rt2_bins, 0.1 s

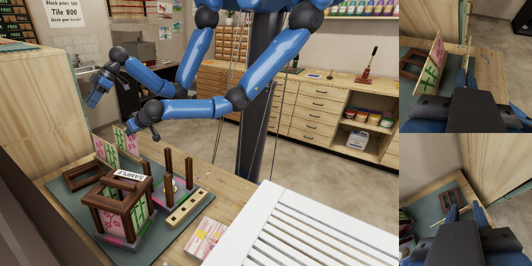R 608 -416 277, 60 -23 -77, -35 -94 0, 35. L 536 -288 153, 3 -76 -64, -100 0 -5, 6. Base. Camera 979 434 590, -69 -53 -49, -61 79 0

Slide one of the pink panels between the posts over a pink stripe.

0 128 128 128 128 128 128 159 127 135 142 128 128 128 254 128 128 128
